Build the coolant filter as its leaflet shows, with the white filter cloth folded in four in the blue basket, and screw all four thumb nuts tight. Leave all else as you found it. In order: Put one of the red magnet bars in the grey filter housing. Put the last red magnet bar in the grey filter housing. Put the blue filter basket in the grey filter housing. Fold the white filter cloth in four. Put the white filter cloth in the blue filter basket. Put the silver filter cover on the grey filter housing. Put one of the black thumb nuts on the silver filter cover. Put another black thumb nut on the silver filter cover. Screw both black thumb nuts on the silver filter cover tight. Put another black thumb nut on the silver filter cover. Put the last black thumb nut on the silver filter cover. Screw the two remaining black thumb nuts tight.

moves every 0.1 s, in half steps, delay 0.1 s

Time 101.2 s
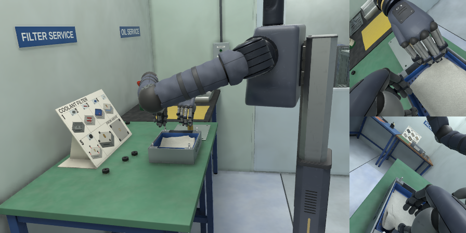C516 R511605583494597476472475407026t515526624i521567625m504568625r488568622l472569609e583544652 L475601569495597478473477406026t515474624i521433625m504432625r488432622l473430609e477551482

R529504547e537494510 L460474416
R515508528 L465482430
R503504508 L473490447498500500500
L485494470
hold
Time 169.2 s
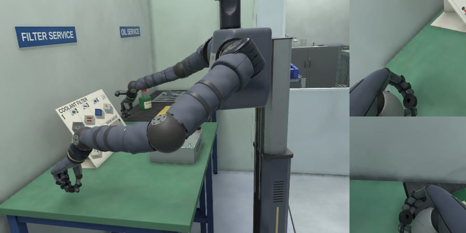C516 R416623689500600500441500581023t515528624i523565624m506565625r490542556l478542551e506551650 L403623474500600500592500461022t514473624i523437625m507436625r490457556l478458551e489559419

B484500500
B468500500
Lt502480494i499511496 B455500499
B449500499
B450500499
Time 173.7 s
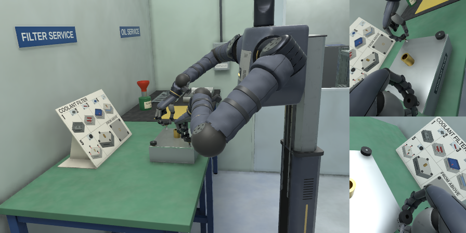C516 R481609599500600500404500471023t514528624i523565625m507566625r490543556l478542551e556536663 L506609538500600500560500420022t516473624i524437625m507436625r490457556l478458551e516572438

R500516500 L500514500
R500516500 L502516500
R500514500 L500514500
R502512498500506500500 L500510500500506500500
R502508498500538500500 L500506500500540500500
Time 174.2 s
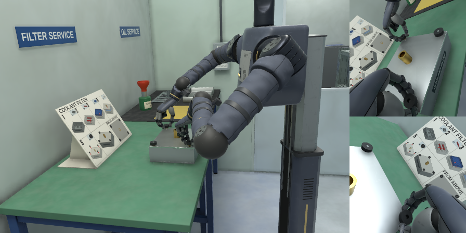C516 R481613599500600500404500471023t514528624i523565625m507566625r490543556l478542551e556538662 L506613538500600500560500420022t516473624i524437625m507436625r490457556l478458551e518574438

R500502500502574500500e475542485 L502502500500574500500i498509497e464434474
R500502500500592500500t504514496i499494498m499491496 L502502500500590500500
R500502500500590500500t504517495i499492498m499490496 L500502500500588498500t502479493
R502500500500558500500t504519495m499490496 L498500500502556498500
R502500500502524498500 L500500500502522500500
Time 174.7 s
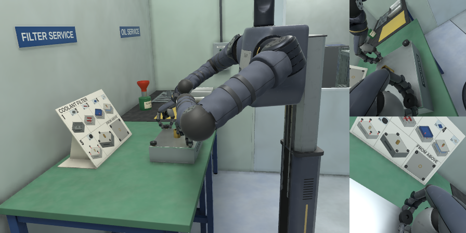C516 R480613599500600499406500535022t514528624i523564625m506565625r490543556l478542551e550549658 L506613538500600499499499400022t517473624i524436625m507437625r490457556l478458551e509559434

hold
hold
R502502500500500500500t502514496i499493498m500492497 Lt499483496i499508498m499507498
Rt501505499i500497499m500497499 Lt500494499i500503499m500503499
Rt500499500i500501500m500501500 Lt500501500i500499500m500499500
Rt500498500i500502500m500502500 Lt500502500i500498500m501498500
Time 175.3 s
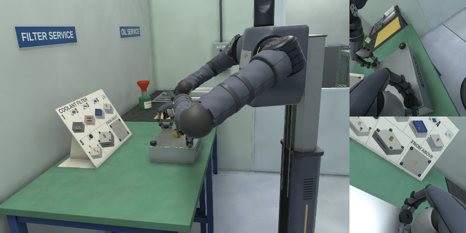C516 R481613599500600500408500539023t515528624i524565625m506566625r490543556l478542551e548553656 L506613538500600500495500400023t518474625i524436625m506437625r490457556l478458551e508557435

Rt500497500i500503500m500503500 Lt500503500i500497500m500497500
R500500500t500496500i500504500m500504500 Lt500503500i500496500m500496500
Rt500493500i500507500m500507500r500499504l500499501 Lt499506500i500492500m500490500r500501502l500501501
Rm500505500l501498505 Lt498504500m500492500r500502506l501502505
Rr500497504l500499504 Lr500502504l501501504
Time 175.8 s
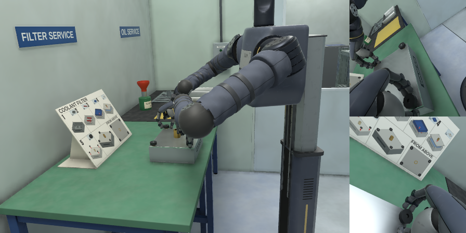C516 R481613599500600500408500539038t515520624i524573625m506574625r490542559l478540553e548553656 L506613538500600500495500400038t517480624i524427625m507427626r490458558l478460552e508557435

Rt500499500m501500500r500499505l500499503 Lt498500500r500502506l501501506
Rr500499505l500500502 Lt499500500r500501505
Rr500500504 Ll500501504
Rl501500502 Lr500500502l500500502
Rr500500501
Rl500500502 Lr500500501
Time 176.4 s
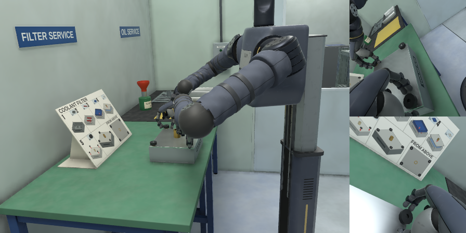C516 R481613599500600500408500539040t515519624i524574625m507574625r490540566l479540558e548553656 L506613538500600500495500400040t515481624i524426625m507425626r490460566l479461559e508557435

R498500500 L498500502
R477500494500496500500l500500501 L488500517500496500500
R453502489500492500500 L476500536500492500500
R448502497500490500500 L479500544500490500500
R455502509500490500500l501499501 L489500545500490500500
R469500525500490502500t499506500 L510500539500490500500t501492499
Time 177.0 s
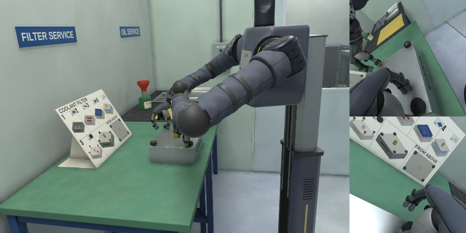C516 R472613597501600500406500534045t517514625i524574625m507574625r490540566l478540559e544555654 L502613544500600500501500400047t513488625i524426625m507425626r490460566l479461560e506559442

R484500537500490502500t497507499 L527500531500490500500t503491499
R506498539500488500500 L539498514500488500500t506491500
R527500533500488500500t493502500 L545500496500488498500t510494500
R541500516500490500500t493497500 L533502475500488500500t510500501
R543502494500488500500t494493501 L514502459500488500500t508505501
